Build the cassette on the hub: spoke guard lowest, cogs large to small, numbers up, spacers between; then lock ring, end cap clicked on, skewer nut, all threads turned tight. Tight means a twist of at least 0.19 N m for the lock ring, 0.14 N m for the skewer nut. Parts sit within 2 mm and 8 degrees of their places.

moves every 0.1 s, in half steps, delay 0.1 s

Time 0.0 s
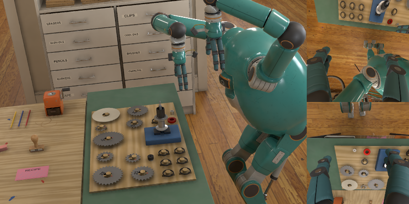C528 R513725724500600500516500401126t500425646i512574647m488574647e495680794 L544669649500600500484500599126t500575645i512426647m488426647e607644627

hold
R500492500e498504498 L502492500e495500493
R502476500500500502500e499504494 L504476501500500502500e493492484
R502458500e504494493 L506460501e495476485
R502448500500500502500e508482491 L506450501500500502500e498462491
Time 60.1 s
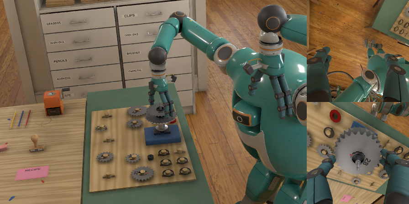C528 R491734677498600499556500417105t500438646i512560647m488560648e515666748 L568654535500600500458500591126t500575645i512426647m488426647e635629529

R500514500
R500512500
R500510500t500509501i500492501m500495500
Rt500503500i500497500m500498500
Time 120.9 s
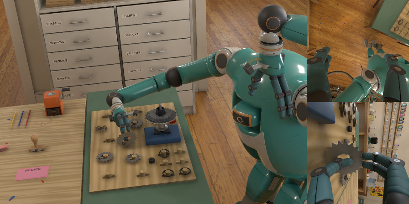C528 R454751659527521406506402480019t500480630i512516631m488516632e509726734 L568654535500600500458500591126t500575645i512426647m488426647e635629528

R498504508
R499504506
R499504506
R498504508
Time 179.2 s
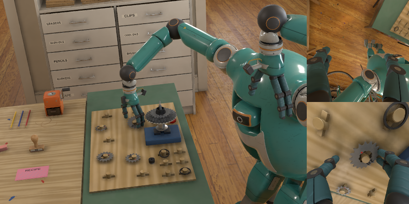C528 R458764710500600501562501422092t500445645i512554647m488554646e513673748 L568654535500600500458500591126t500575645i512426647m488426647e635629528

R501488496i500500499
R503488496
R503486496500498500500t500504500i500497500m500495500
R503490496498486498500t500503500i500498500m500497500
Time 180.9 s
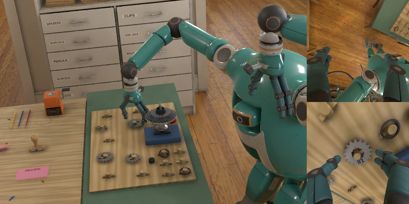C528 R461761707502600499584498446081t500450645i512549647m488548647e514672748 L568654535500600500458500591126t500575645i512426647m488426647e635629528

R500518502t500499500i500501500m500501500
R500516500i500502500m500502500
R500514498
hold
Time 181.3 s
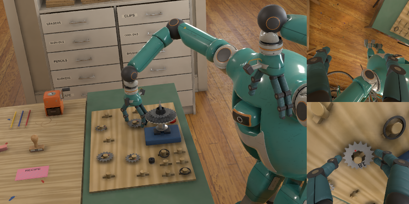C528 R460764707502600499582498443080t500451646i512548647m488548647e513674748 L568654535500600500458500591126t500575645i512426647m488426647e635629528

hold
Rt500504500i500497500m500497500
hold
R500502500t500503500i500497500
Rt500502500i500498500m500498500
Rt500501500m500499500
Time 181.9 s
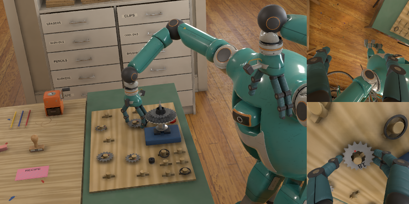C528 R460765707501600499582498443074t500454645i512545647m488545647e513674748 L568654535500600500458500591126t500575645i512426647m488426647e635629528

Rt500501500i500497500m500497500
Rt500506500i500494500m500494500
Rt500508500i500493500m500493500
Rt500509500i500493500m500493500
Rt500509499i500493499m500493499
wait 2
Ri500494500m500494500
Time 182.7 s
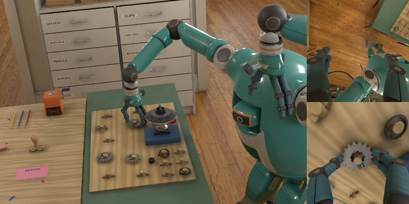C528 R460765707501600499582498443067t500456645i512540646m488540646e513674748 L568654535500600500458500591126t500575645i512426647m488426647e635629528

hold
Rt500507500i500496500m500496500
Rt500502500i500498500m500498500
Rt500499500i500501500m500501500
Rt500498500i500502500m500502500
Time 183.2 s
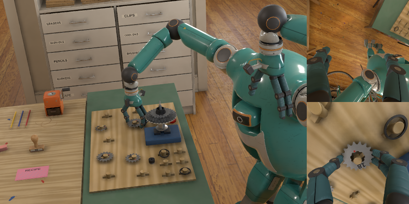C528 R461765707501600499582498443068t500456645i512541647m488541647e513674748 L568654535500600500458500591126t500575645i512426647m488426647e635629528

Rt500496500i500503500m500503500
Ri500503500m500503500
Rt500496500
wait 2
R500498500
Rt500501500i500499500
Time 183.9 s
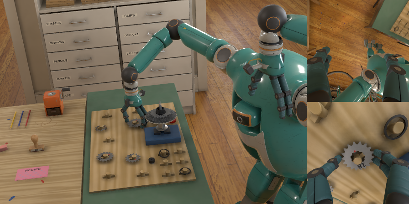C528 R461765707502600499582498443076t500451645i512545647m488544647e513674748 L568654535500600500458500591126t500575645i512426647m488426647e635629528

Rt500503500i500499500
Rt500505500i500496500m500496500
Rt500505500i500495500m500495500
Rt500505500
Rt500501500i500499500m500499500
Rt500504500i500498500m500498500
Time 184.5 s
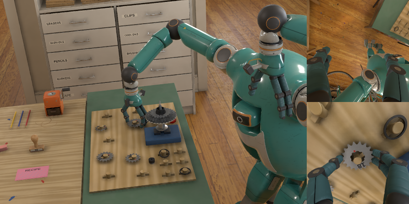C528 R461765707502600499582498443068t500456645i512541647m488541647e513674748 L568654535500600500458500591126t500575645i512426647m488426647e635629528

Rt500508500i500495500m500495500
Ri500494500
Rt500509499i500493499m500493499
Ri500493499
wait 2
R500484500
R500464500
R503432495500496500500
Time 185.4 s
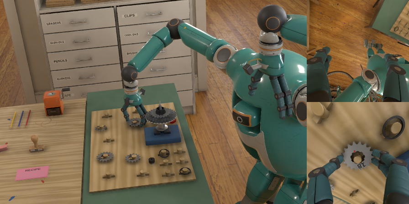C528 R461763707502600499582498443067t500457645i512541646m488540646e513674748 L568654535500600500458500591126t500575645i512426647m488426647e635629528

R511408488500490500500
R524394474500486500500
R536392463500484498500
R546394455500484498500
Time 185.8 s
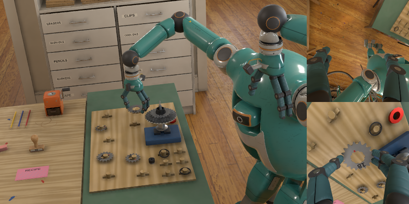C528 R464742703501600499586498450067t500457645i512541646m488540646e518667750 L568654535500600500458500591126t500575645i512426647m488426647e635629528

R552400448498484498500
R559408441498482498500
R565420434500482500500
R568448430500484500500
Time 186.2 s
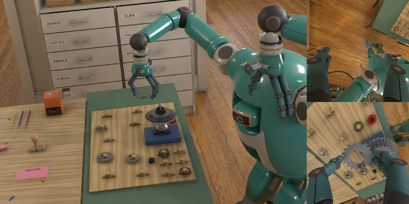C528 R477721691502600499592498461067t500457645i512541646m488540646e521662750 L568654535500600500458500591126t500575645i512426647m488426647e635629528

R565482434498486498500
R552520448498488498500
R534548466500490498500e480510490
R518560483e489506496
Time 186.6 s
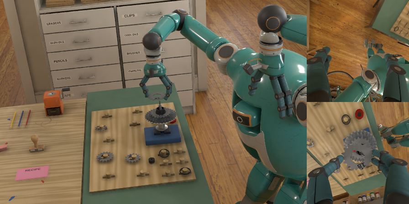C528 R490720679502600500596498471067t500457645i512541646m488540646e517663748 L568654535500600500458500591126t500575645i512426647m488426647e635629528

R506554493498498500500
R502540498
R500522500
hold
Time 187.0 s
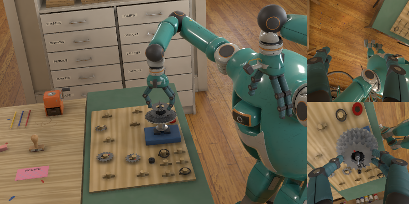C528 R491730677502600499596498473067t500457645i512541646m488540646e515665747 L568654535500600500458500591126t500575645i512426647m488426647e635629528

R500502500
hold
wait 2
R502502500502500500500
R502504500504500501500
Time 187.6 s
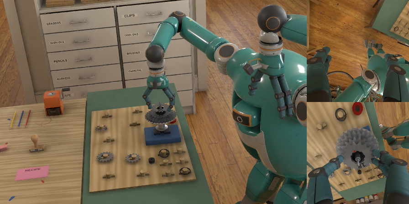C528 R491731677502600499596498473067t500457645i512541646m488540646e515665747 L568654535500600500458500591126t500575645i512426647m488426647e635629528

R500504502
hold
R498500502
R496500497
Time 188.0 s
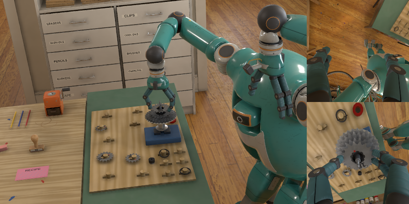C528 R491732677502600501596499473067t500457645i512541646m488540646e514666747 L568654535500600500458500591126t500575645i512426647m488426647e635629528

R501502496
R505500497
R504500501
R501500504
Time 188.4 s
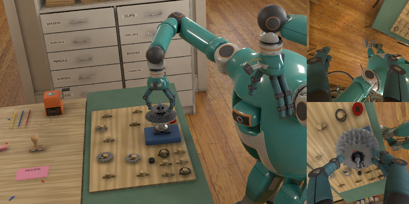C528 R491732677502600501596499473067t500457645i512541646m488540646e514666746 L568654535500600500458500591126t500575645i512426647m488426647e635629528

R499500504
R496502501
R496502499
R501500496
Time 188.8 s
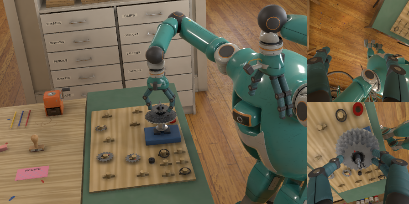C528 R491732677502600501596498473067t500457645i512541646m488541646e514666747 L568654535500600500458500591126t500575645i512426647m488426647e635629528

R502500498
R504502501
R502502502
R499502504
